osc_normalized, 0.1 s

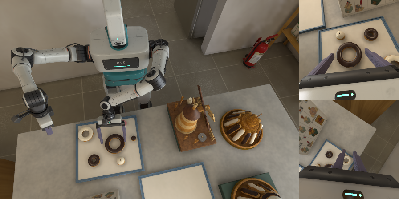R 503 -364 314, 13 -22 -97, -87 -50 0, 32. L 518 -90 65, 57 0 -82, 0 -100 0, 128. Base. Camera 833 80 1204, -45 6 -89, 10 99 2

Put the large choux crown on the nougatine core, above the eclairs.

[0.000, 0.000, 0.000, 0.000, 0.000, 0.000, 0.50, 0.004, 0.005, -0.007, 0.000, 0.000, -0.020, -1.00, 0.000, 0.000, 0.000]
